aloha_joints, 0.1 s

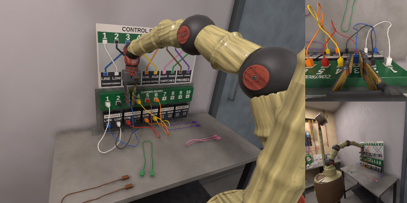R joints -17 33 32 45 0 69 8, 757 217 216, 3 0 -100, -15 99 0, 18. Torso joints 260. Base. Camera -116 371 612, 87 -28 -40, -27 -96 8
[-0.290, 0.573, 0.550, 0.791, -0.005, 1.196, 0.142, 0.13, 0.260, 0.000, 0.000, 0.000]

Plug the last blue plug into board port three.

[-0.289, 0.601, 0.534, 0.768, -0.004, 1.208, 0.141, 0.00, 0.260, 0.000, 0.000, 0.000]
